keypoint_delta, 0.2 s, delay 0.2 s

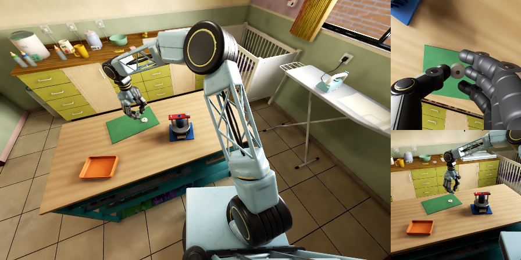R -346 591 585, 1 100 -1, -75 0 -66, 22, tips 0 -20 175, 30 13 176, 0 25 179, -30 15 176. Camera 784, 0 79 61, 100 0 0

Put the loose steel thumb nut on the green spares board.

R439549502493501476503501530t500509497i500500500m500485495r500500500
